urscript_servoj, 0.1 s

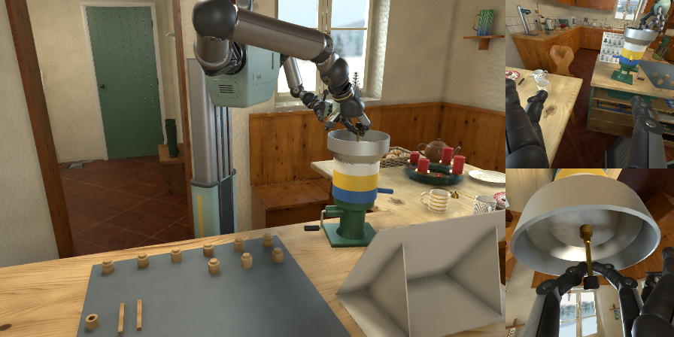R joints 119 59 -124 121 -37 13 0, 513 -133 362, 21 58 -79, -92 38 4, 2, tips 0 -11 144, 23 100 130, 0 9 146, -23 94 136. L joints 48 116 -122 119 40 43 150, 294 422 292, 75 -61 -27, -63 -78 1, 126, tips 0 74 145, 23 -103 129, 0 -73 147, -23 -102 129. Torso joints 924. Base. Camera 726 -1248 607, -44 84 -31, 89 46 -2
servoj([2.0763, 1.0276, -2.1590, 2.1160, -0.6412, 0.2348, -0.0040]) # right
rq_move(251) # right
set_thumb([0.000, -0.011, 0.144]) # right
set_index([0.023, 0.100, 0.130]) # right
set_middle([0.000, 0.009, 0.146]) # right
set_ring([-0.023, 0.094, 0.136]) # right
servoj([0.8301, 2.0257, -2.1328, 2.0786, 0.6909, 0.7464, 2.6124]) # left
rq_move(0) # left
set_thumb([0.000, 0.074, 0.145]) # left
set_index([0.023, -0.103, 0.129]) # left
set_middle([0.000, -0.073, 0.147]) # left
set_ring([-0.023, -0.102, 0.129]) # left
set_torso([0.924])
set_base([0.000, 0.000, 0.0000])

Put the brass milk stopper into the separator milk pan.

servoj([2.0669, 1.0264, -2.1604, 2.1144, -0.6359, 0.2280, -0.0084]) # right
rq_move(255) # right
set_thumb([0.000, 0.000, 0.139]) # right
set_index([0.023, 0.101, 0.129]) # right
set_middle([0.000, -0.008, 0.138]) # right
set_ring([-0.023, 0.095, 0.136]) # right
set_index([0.023, -0.102, 0.130]) # left
set_ring([-0.023, -0.102, 0.130]) # left
set_base([0.000, 0.000, 0.0005])
